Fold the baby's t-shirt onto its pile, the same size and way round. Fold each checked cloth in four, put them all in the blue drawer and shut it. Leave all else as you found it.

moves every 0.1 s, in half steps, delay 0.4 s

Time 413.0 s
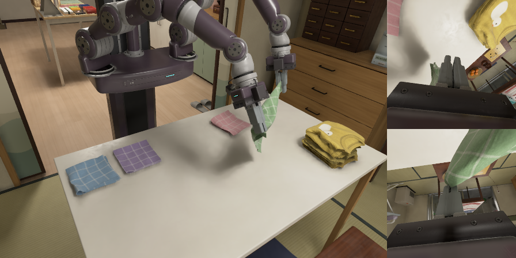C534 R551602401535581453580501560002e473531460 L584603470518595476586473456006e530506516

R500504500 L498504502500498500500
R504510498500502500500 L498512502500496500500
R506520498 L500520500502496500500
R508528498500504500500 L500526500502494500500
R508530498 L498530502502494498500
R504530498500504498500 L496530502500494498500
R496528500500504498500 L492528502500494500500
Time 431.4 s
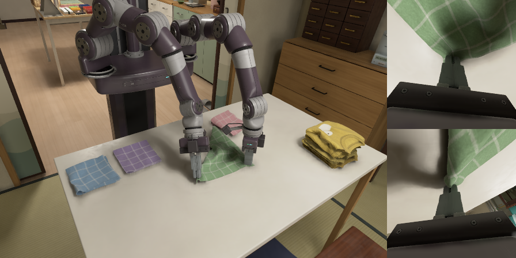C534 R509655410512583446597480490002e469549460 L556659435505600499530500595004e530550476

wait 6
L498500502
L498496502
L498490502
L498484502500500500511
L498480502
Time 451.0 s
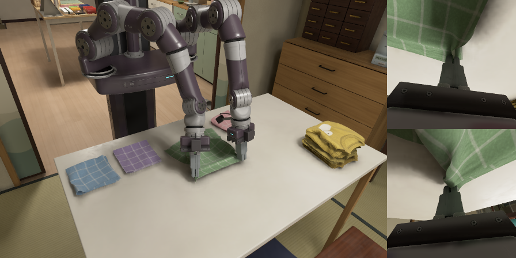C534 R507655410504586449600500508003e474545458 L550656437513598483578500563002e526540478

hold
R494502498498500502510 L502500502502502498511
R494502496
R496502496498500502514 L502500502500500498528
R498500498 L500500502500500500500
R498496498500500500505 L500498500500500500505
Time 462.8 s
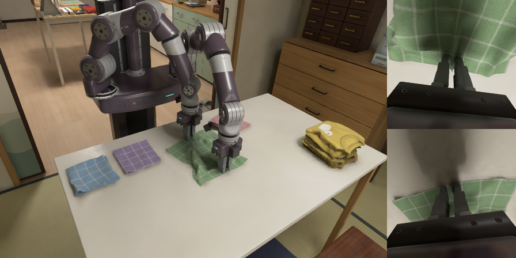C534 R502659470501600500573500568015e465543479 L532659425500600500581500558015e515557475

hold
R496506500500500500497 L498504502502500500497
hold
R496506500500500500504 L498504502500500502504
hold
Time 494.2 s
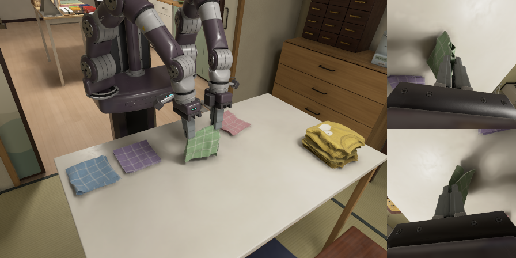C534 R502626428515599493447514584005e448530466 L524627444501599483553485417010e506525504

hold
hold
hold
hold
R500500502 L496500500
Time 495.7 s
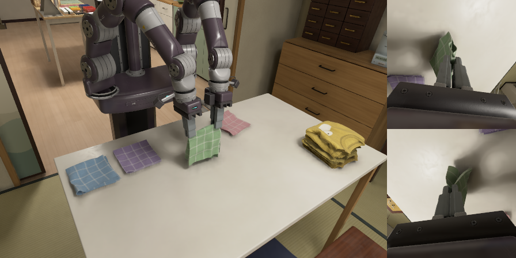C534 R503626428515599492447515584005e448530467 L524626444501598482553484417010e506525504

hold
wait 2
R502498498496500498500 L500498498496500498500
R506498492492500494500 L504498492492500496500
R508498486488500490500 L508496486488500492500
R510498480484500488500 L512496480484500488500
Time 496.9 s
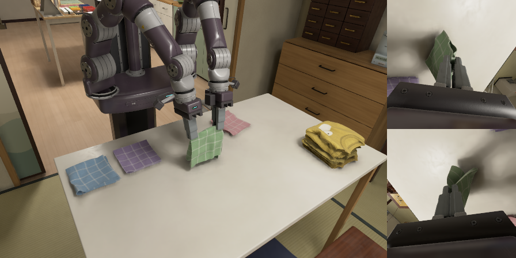C534 R505626425521596484449525582005e447529467 L526626441507596474552474418010e505525505

R514496478480500488500 L512494478482500488500
R510494484486500490500 L508496484486500492500
R506496492490500494500 L504496492490502494500
R502498496
R500498498498500498500 L500498500
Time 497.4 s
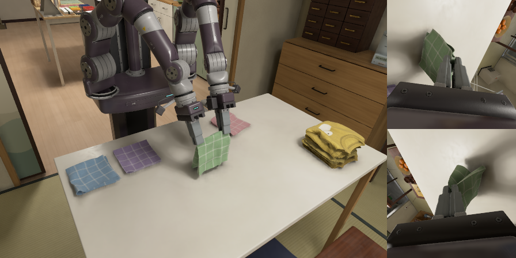C534 R510626416535586464454549574005e446531468 L531625432520586453547450427010e505527505

R498498500
hold
hold
hold
hold
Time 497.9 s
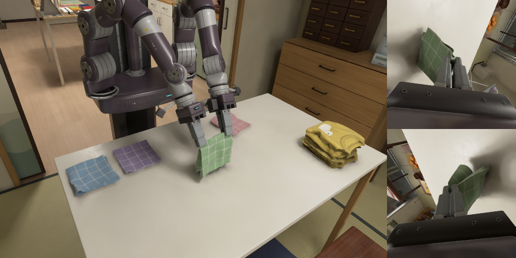C534 R511625415538583459456556570005e446533469 L532625430523583448544444430010e504529507

hold
hold
hold
R494500508502500502500 L494500508502500502500
R490504516504500504500 L490504514504500504500
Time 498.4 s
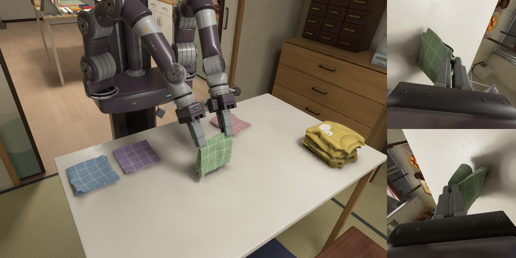C534 R511625415538583459456556570005e446533469 L532625430523583448544444430010e504529507

R484508524508500504500 L484508524506500504500
R480510530510500506500 L480510530510500506500
R478512534510500506500 L476514534512500506500
R478514534512500508500 L476516534512500506500
R480512532512500508500 L478514532510498508500
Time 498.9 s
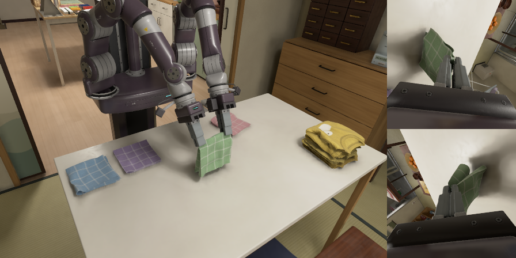C534 R510626416537584460455554571005e446532469 L532626432521584450545446429010e504528507

R480512532512498508500 L480514530512498508500
R480514532512500508500 L480514530512500508500
R480514530512500506500 L480514530512502508500
R480516530512500506500 L480516530512500508500
R480518532512500508500 L480518532512500508500
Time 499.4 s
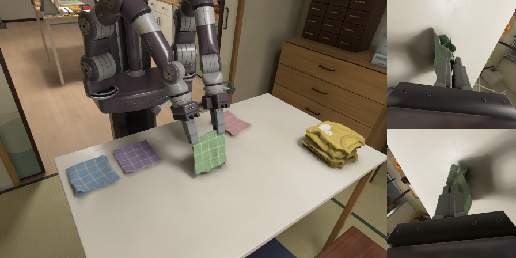C534 R505629424532589469452544576005e445529470 L526629440516589458548456424010e504524506

R480520534512500508500 L480522532512500506500
R478526534512500508500 L478526532510500506500
R476532534512500508500 L476532534512500508500
R478534534512500506500 L478534534512500508500
R478534534510500506500 L478534534510500506500
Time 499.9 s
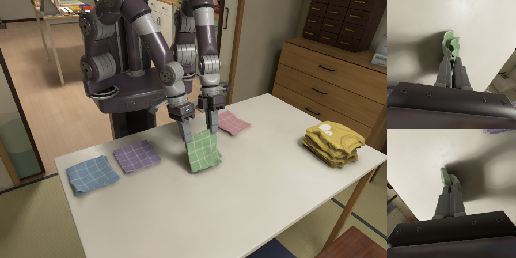C534 R500634432525594479450532580005e446529471 L521634448509595469551468420010e503524506

R480530532508500506500 L480532532508500506500
R482526530506500504500 L482526530506500504500
R482524528506500504500 L482524528506500504500
R482522528506500504500 L482522526
R482522528506500502500 L482522526504500502500
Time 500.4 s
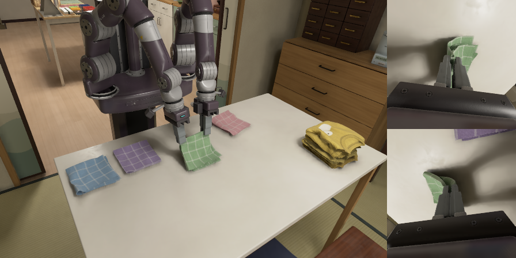C534 R494643441519598489448519583005e448531470 L515643457503598479552480417010e504527502

R482522526504500502500 L482522528504500502500
R482520526504500502500 L482520528504500504500
R482518524504500502500 L484518524504500502500
R486516522504500502500 L486518522504500502500
R488514520 L488514520
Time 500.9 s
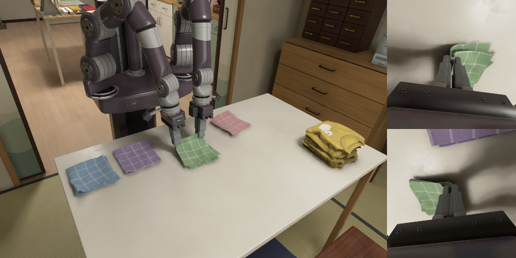C534 R490650449515599495447513584005e450533470 L511650465500599484553486416010e504530500

R490512516502500502500 L490510518502500502500
R492506512 L492506512
R494504508 L494504508
L496502504
hold
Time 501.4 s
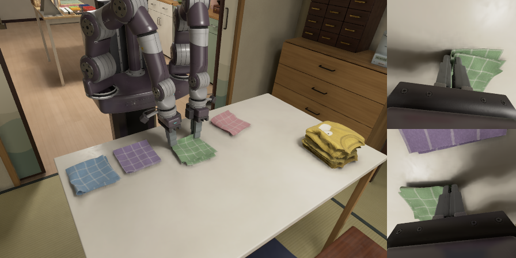C534 R486655455514599498447509584005e452536471 L507656471498599487553490416010e503533500

hold
R498498504500500500506 L498498502500500500510
R496498506502500500518 L496498504502500500512
R494498506 L496496506
R494496508502500502500 L494496510502500502500
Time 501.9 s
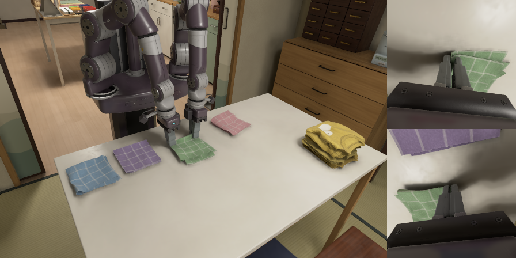C534 R485657457513599498447508585005e452536471 L506657473497599488553491416010e502534501

R492496514504498502500 L490498514504500502500
R490498518504500502500 L488498518504500502500
R486498520504500504500 L486496520504500504500
R484496524504500504500 L486496524504500504503e498496504
R486494520504500502500 L488496520504500502500
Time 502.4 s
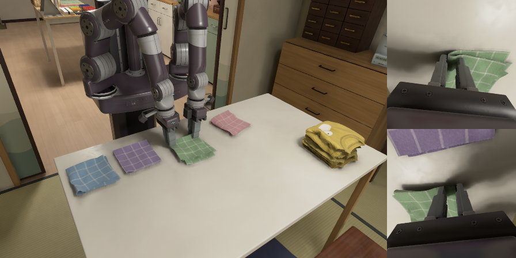C534 R483656459512599501447506584023e451536472 L504657475496599490554494416022e502533500

R490494514504500502503 L490494514
R494486504 L496486506
R498474496 L504474500500500502503
R500458488 L510458494
R500448484500500500504 L514448494
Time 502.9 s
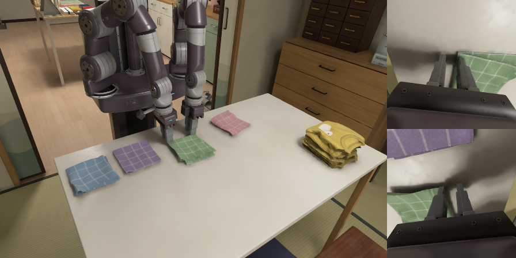C534 R480656463510599504447502585023e451535473 L501656479494600493554497416025e501532501

R498444484 L516444494
R498446484 L516446494
R500456486 L514456496
R500470490 L510470496500500498503
R500484496 L504484498
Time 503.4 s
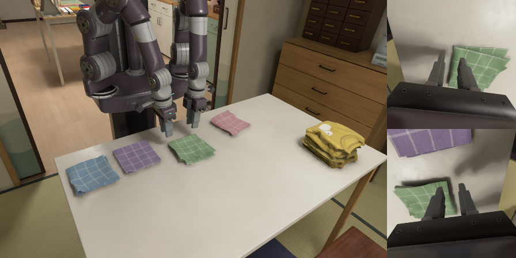C534 R480646461509599505447501585030e445529474 L504646478493600493554498416028e501525505

hold
hold
hold
hold
hold
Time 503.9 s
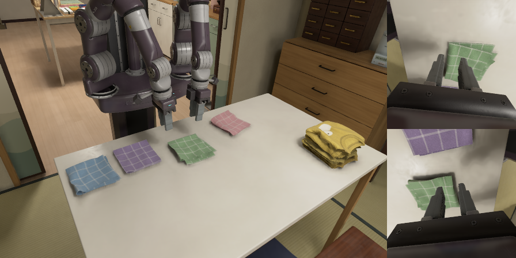C534 R480637458509599505447501585030e439524476 L506638477494600493554498416031e501520513

B498500500
B492500500
R498498502 B482501500
L496496506500500500500 B473502500
B464502499
L498498504 B456503499
B449503499
B444503500
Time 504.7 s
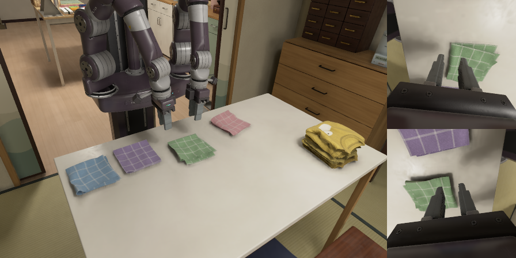C534 R478638462509599505447500585030e436524483 L504638481494600494554498416031e497520520

B440503500
B435504499
B433504499
B432504499
B433504499
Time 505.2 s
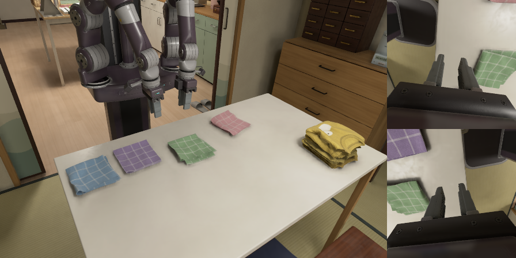C534 R466637483509599505447501585030e425524502 L492638502494600494554498416031e487520538

R500500498 B433504499
B436504499
B441504499
B446503500
B452503500
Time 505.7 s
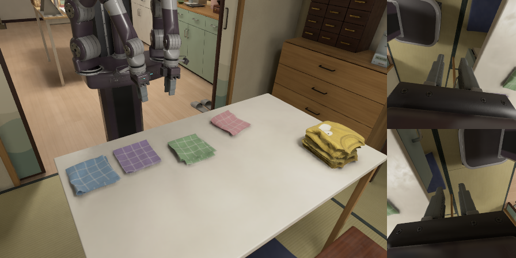C534 R446637518509599505447501585030e404524540 L473638537494600494553498415031e465520576

B459502500
B467502499
B476501499
B485501500
hold
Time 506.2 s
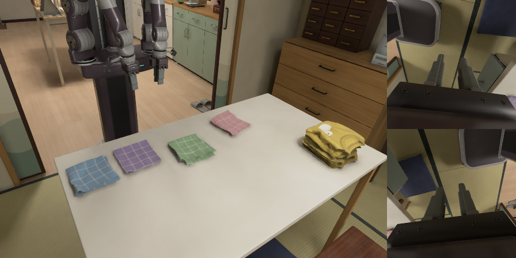C534 R431637545509599504448501585030e390524565 L458637564494600494553498415031e452520601

hold
hold
hold
hold
hold
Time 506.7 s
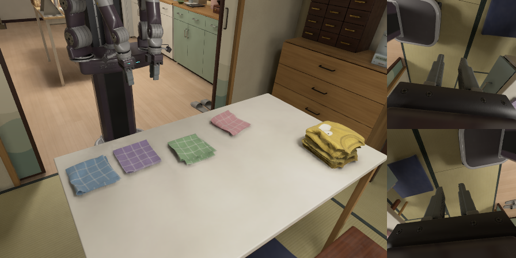C534 R427637553509599504448501585030e386524572 L453637573494600493553498415031e448520608

R494500492
R490502480
R482502466498500502500
R476504452496500502500
R471506438496500502500
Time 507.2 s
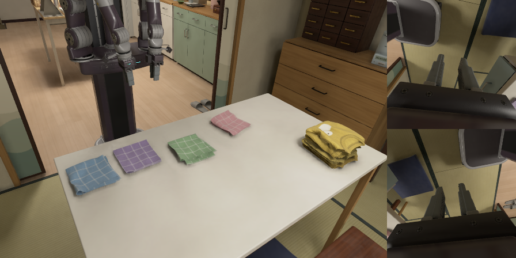C534 R427637553509599505448501585030e387524571 L454638572494600494553498415031e448520608

R467506428494500504500
R465508420494500504500
R465510416494498504500
R465510416492498504500
R469510418492500504500
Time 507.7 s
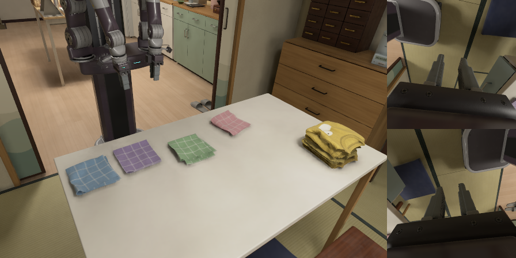C534 R421639540508600503448501585030e385526564 L454638572494600494553498415031e448520608

R475512424492500504500
R481512432492500502500
R491512444
R498512456494500500500
R506516466492500498500
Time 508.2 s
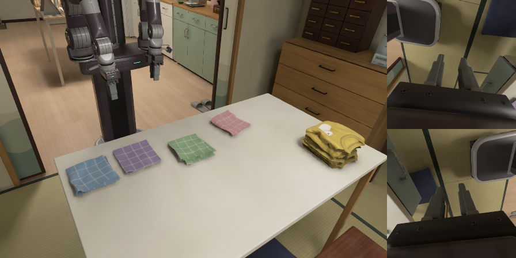C534 R412642519505600499447503585030e384530554 L454638572494600494553498415031e448520608

R514518474490500496500
R516522478488500492500
R516526476484500490500
R514532476480500488500
R516534476480500488500
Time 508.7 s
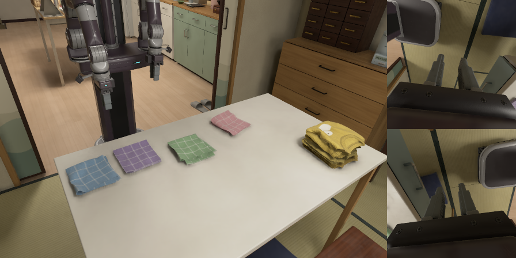C534 R410646505504600494447508584030e385535546 L454638572494600494553498415031e448520608

R518536476478500486500
R518536476478500484500e500540498 Le500500498
R514534478478500486500e486556522 Le500500496
R512532480478500486500e472574546 Le500500496
R512530484478500486500e465582556 Le500500496
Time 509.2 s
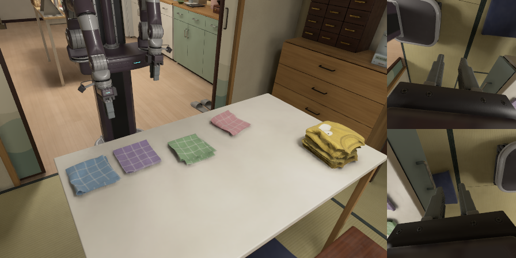C534 R415655497514596478448526581030e388542542 L454638572494600494553498415031e448520608

R508528486478500488500e467582554 Le500500496
R502526484480502492500e478564536 Le500500496
R506520488486502492500e492540514 Le500500496
R510512496490500492500e498520502
R508508500494498492500
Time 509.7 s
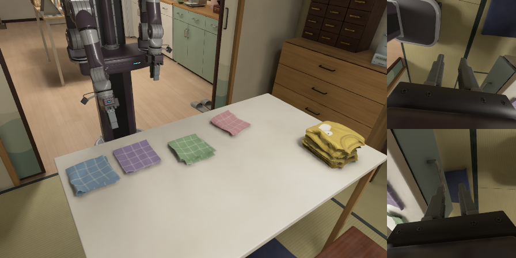C534 R419664491525589461453546575030e383557549 L454638572494600494553498415031e448520607

R502504502496498496500
hold
hold
hold
hold
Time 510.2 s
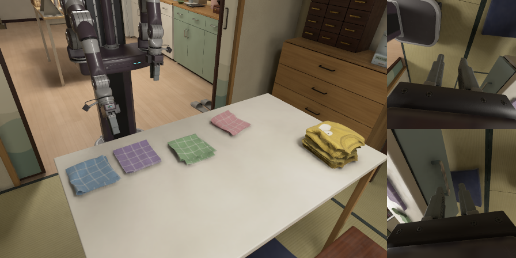C534 R421670488531581451457558569030e381567553 L454638572494600494553498415031e449519607

hold
R502502498
R504506492500500500497e508506488
R508512488500500500497e514508478
R512516484e518510472
R514520480e520516470
R514522478500502500497e520520470
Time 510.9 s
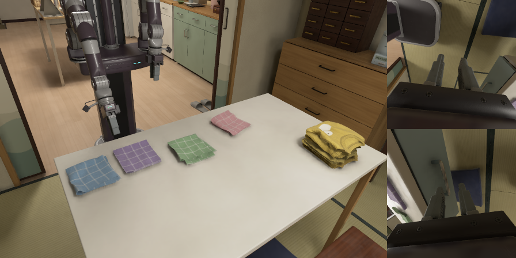C534 R421670488531581450457559568030e381568553 L454638572494600494553498415031e449519607

R512522480e516520474
R512518482
R510512486
R506508492
hold
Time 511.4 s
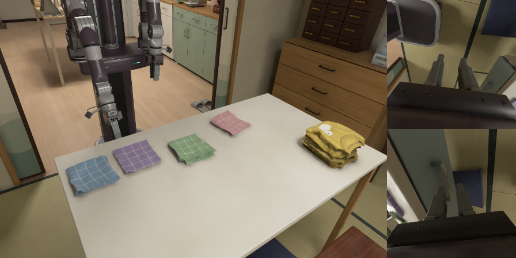C534 R425676482531581450457558569024e387572544 L454638572494600494553498415031e449519607

R500498500
hold
hold
hold
R502502498
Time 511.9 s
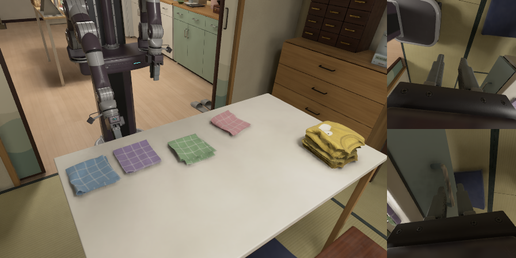C534 R426679479531581450457559569024e388575542 L454638572494600494553498415031e449519607

R504506496
R506510492
R508514488
R508516488
R508516488
R506512492
R504506494
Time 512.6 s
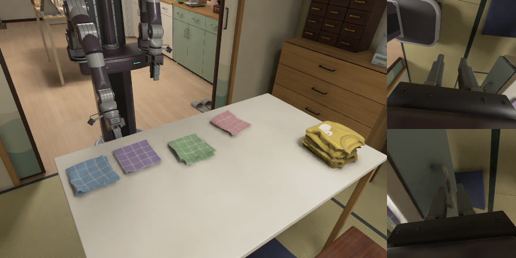C534 R428681478531581450457559569024e389578540 L454638572494600494553498415031e449519607

R502502498
hold
hold
hold
hold
